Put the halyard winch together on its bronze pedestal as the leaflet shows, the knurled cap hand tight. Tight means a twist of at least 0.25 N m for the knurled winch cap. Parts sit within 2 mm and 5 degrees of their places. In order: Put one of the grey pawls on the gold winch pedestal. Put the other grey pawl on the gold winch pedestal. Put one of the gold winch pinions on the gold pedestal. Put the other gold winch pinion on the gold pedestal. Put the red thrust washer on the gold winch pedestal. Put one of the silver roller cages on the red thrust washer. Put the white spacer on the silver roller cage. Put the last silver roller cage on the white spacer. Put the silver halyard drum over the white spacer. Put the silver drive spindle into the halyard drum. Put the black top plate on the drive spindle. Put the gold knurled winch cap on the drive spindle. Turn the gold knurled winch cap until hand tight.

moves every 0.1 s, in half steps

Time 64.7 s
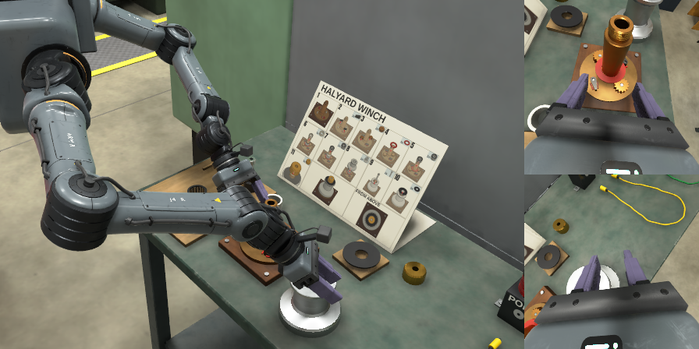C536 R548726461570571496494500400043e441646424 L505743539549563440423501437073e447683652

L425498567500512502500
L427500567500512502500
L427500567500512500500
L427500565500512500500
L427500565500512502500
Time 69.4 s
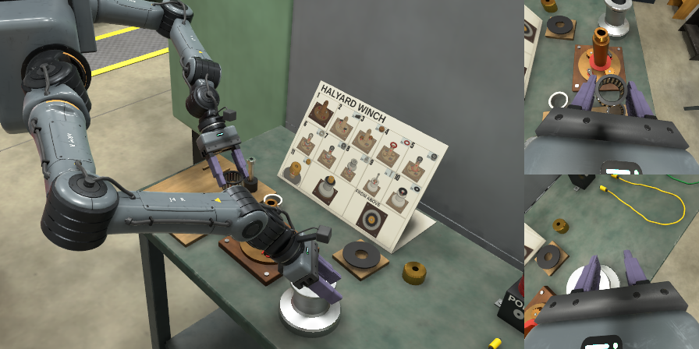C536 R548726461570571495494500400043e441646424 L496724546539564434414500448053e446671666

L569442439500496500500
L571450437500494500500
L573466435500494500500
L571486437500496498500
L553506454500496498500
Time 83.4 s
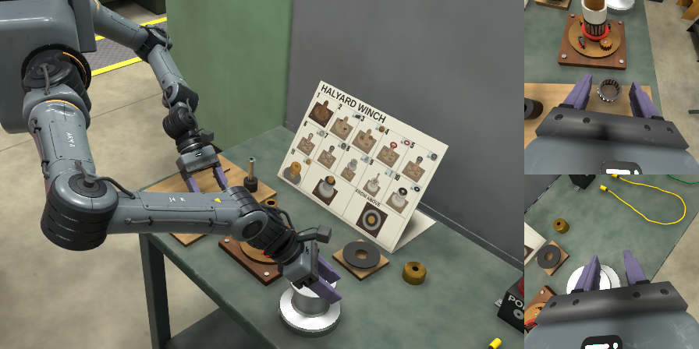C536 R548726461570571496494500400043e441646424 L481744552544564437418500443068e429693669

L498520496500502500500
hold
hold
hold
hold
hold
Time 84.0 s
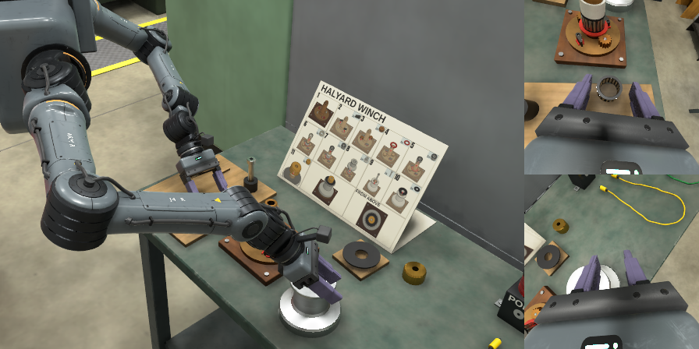C536 R548726461570571496494500400043e441646424 L481746551544564437418500443068e428694669

hold
L504520494
L509540487502500502500
L509542485
L511534491
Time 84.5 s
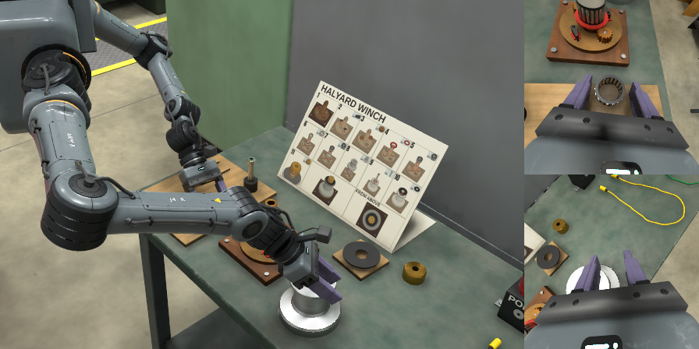C536 R548726461570571495494500400043e441646424 L483753549543565437418500443068e429696666

L504522496
hold
L500500500
L502498500500500500460
L500500500500500500460
L500500500500500500460
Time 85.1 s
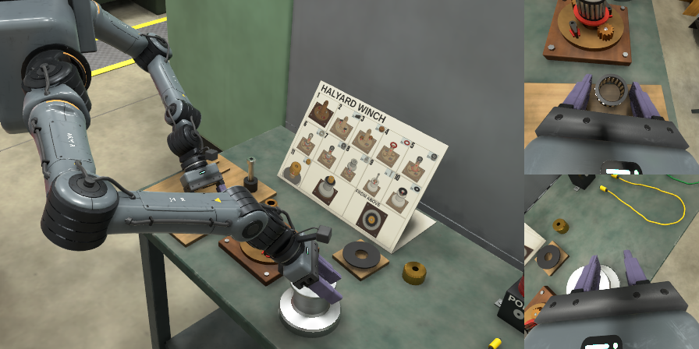C536 R548726461570571496494500400043e441646424 L483755548543565437418500443068e429697664

hold
L500500500500498500460
L500500500500498500490
L500500500500500500490
L500500500500502500490
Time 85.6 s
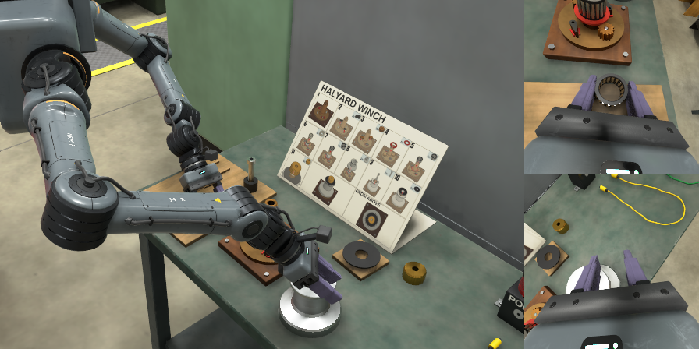C536 R548726461570571496494500400043e441646424 L483755548544565438418500442053e428697664

hold
hold
hold
hold
L504476500
L510450501
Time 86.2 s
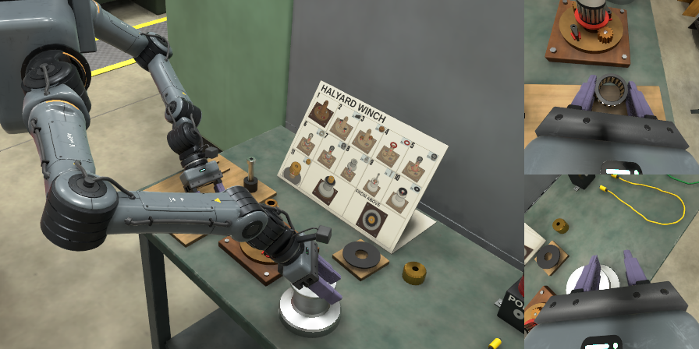C536 R548726461570571496494500400043e441646424 L484752548543565437418500443053e429696665

L530428500
L548416499
L558410496
L560410496
L563412494
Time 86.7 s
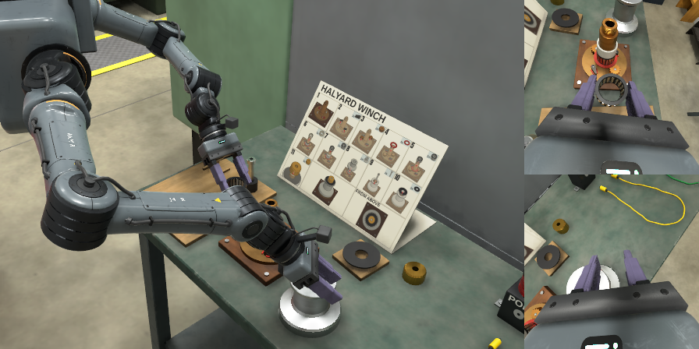C536 R548726461570571496494500400043e441646424 L498728548543565437418500443053e439686663

L565416489
L565430465
L562450440
L554472420
L544492415500500498500
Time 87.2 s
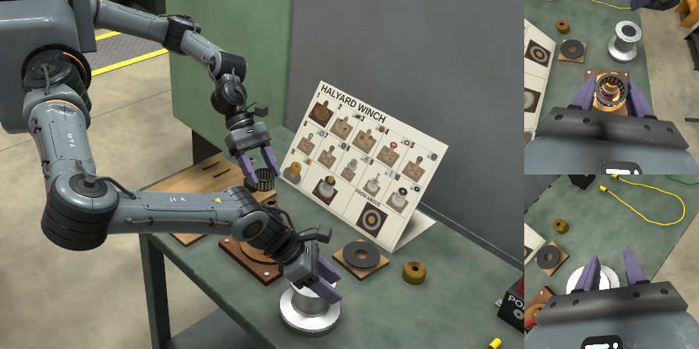C536 R548726461570571495494500400043e441646424 L514714533543565437418499443053e453675648

L531512436
L519522465
L507516486
hold
hold
hold
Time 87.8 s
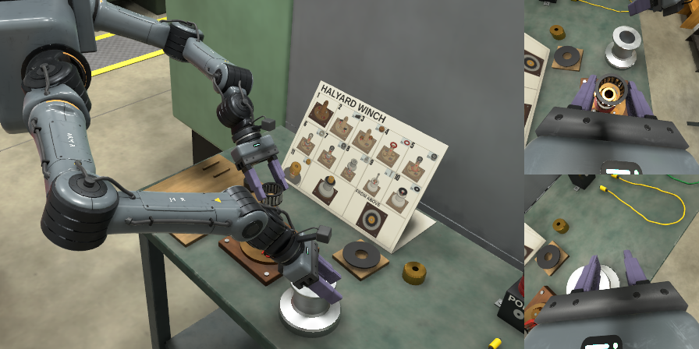C536 R548726461570571496494500400043e441646424 L517718526543565437418500443053e455675638

hold
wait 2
L500516500498500500500
L500530502
L500530502
L502522500
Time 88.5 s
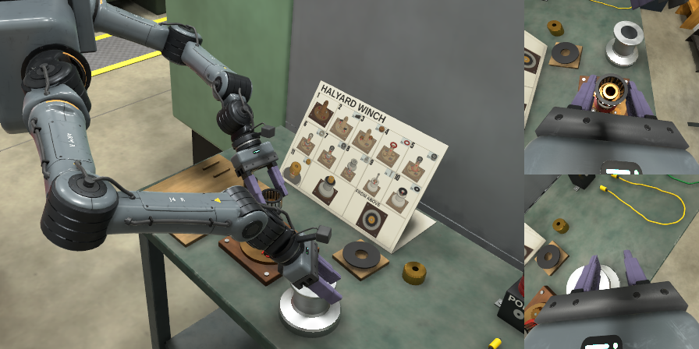C536 R548726461570571496494500400043e441646424 L518723526543564437418500443053e454678638

L500520500
L500518500
L500526500
L500534500
L500530500
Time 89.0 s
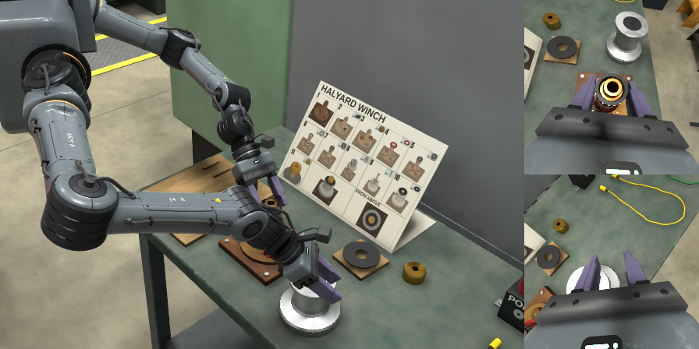C536 R548726461570571496494500400043e441646424 L517730526543564437418500443053e453681637

L500520500
L500508500
hold
L500500502
hold
L500500500500500502511
hold
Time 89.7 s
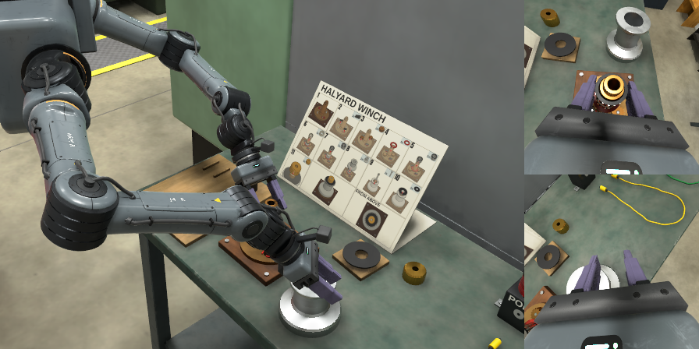C536 R548726461570571496494500400043e441646424 L517732526543564437418499443053e453682637

hold
hold
hold
hold
R488500505500494494540 L491486515
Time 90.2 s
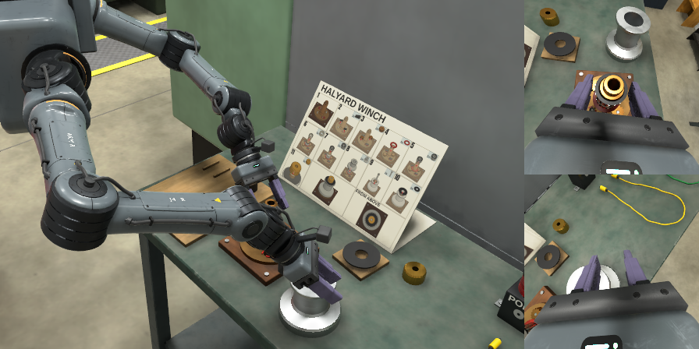C536 R548725461571570496494500400043e441646424 L517732526543564437418499443064e453682637

R473498510501488488540 L477472534
R457500517503482484540 L464470560
R448500520504478478540e429506481 L456476579502502500500
R444498522504476474531e431500485 L456486589
R442502522504476474500e445494490 L455496593502500502500
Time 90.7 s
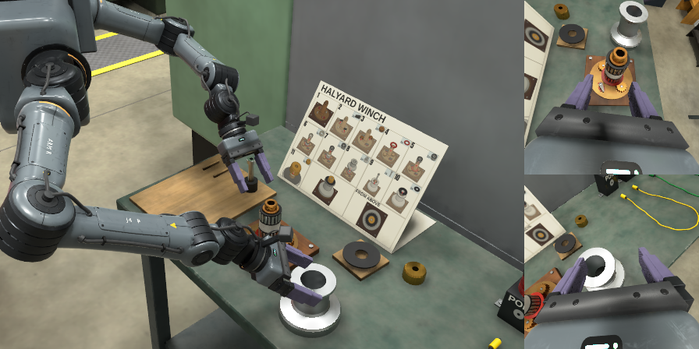C536 R535725466582556512513502401094e425648420 L507726546543565437417500444064e447680656

R442516522504474474500e474484494 L455500595504500502500
R444536520504474474500e512484501 L457500597
R453560519504478478500e557502510 L457502597502502502500
R467572518505484482500e587518518 L455502595502502502500
R493560518505490490500 L457502597502502502500
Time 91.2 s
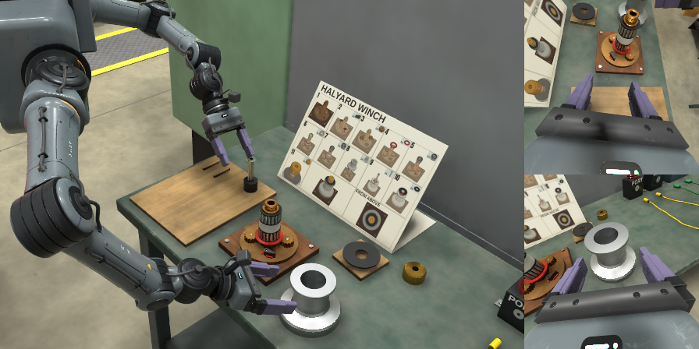C536 R523739471587539530533501405094e432647421 L495725573542567438417500444064e431677679

R515538517502494496500 L457502595502502502500
R515518509500498498500 L455500595502500502500
R506506502 L455500595504500502500
L455502595
L457502595502502502500
